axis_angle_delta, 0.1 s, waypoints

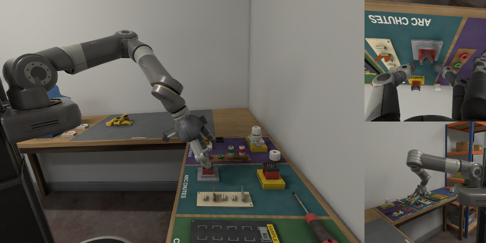R 489 -342 71, 32 -27 -91, 67 74 2, 46, tips 0 -36 176, 30 116 164, 0 34 178, -30 117 164. Base. Camera 71 -812 414, 54 78 -30, 80 -59 -8

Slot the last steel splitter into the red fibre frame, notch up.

position: -0.1 -8.6 1.0; rotation: 0.94 0.33 0.06 0.9; gripper: 4.8; thumb: 0.0 -0.1 0.0; index: 0.0 0.9 -0.8; middle: 0.0 0.1 0.0; ring: 0.0 0.8 -0.6
base: 0.0 0.0 0.0
